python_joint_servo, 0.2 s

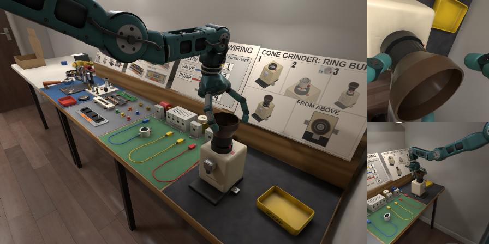R joints 5 53 38 4 -91 100, 615 -123 1039, -15 -57 -81, -21 -78 59, 100, tips 0 -58 152, 51 29 153, -50 29 153. Torso joints 835. Base. Camera 166 -449 1355, 57 65 -49, 75 -67 -1
arm.servo_j([0.084, 0.931, 0.671, 0.068, -1.592, 1.747])
arm.gripper.move(0.100)
arm.move_thumb(0.000, -0.058, 0.152)
arm.move_index(0.051, 0.029, 0.153)
arm.move_middle(-0.050, 0.029, 0.153)
torso.move(0.835)
base.move(0.000, 0.000, 0.000)

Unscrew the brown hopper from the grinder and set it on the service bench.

arm.servo_j([0.084, 0.930, 0.673, 0.068, -1.594, 1.747])
arm.gripper.move(0.091)
arm.move_thumb(0.000, -0.052, 0.153)
arm.move_index(0.045, 0.026, 0.153)
arm.move_middle(-0.045, 0.026, 0.153)
